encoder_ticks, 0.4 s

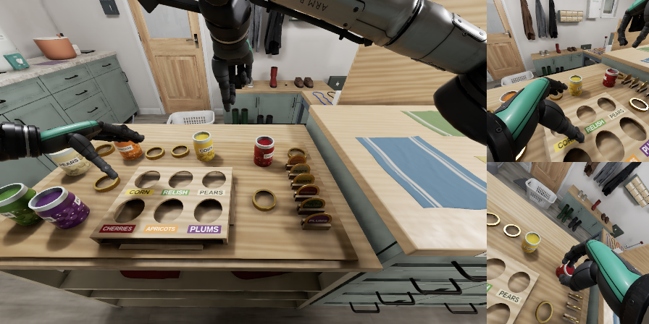R joints 119 16 -80 87 -109 94 -111, 556 37 287, 0 0 -100, 100 -1 0, 22, tips 15 28 125, 24 65 125, 6 66 125, -9 41 66, -21 39 60. L joints 22 38 25 116 81 -85 14, 490 289 182, 8 -64 -77, -97 14 -21, 96, tips 15 12 123, 21 -106 124, 4 -106 125, -13 -107 122, -28 -104 102. Torso joints 183. Base. Head 0 30. Camera 179 0 434, 75 0 -67, 0 -100 0
3404,2228,1142,3036,806,3116,786,22,15,28,125,24,65,125,6,66,125,-9,41,66,-21,39,60,2300,2479,2329,3371,2968,1079,2211,96,15,12,123,21,-106,124,4,-106,125,-13,-107,122,-28,-104,102,183,0,0,2048,2049,2390

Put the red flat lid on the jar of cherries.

3404,2228,1143,3036,807,3117,786,22,15,28,124,24,65,125,6,65,125,-9,41,67,-21,39,59,2491,2455,2047,3235,3029,1253,2316,96,15,12,123,21,-106,124,4,-106,125,-13,-107,122,-28,-104,102,182,0,0,2048,2049,2390
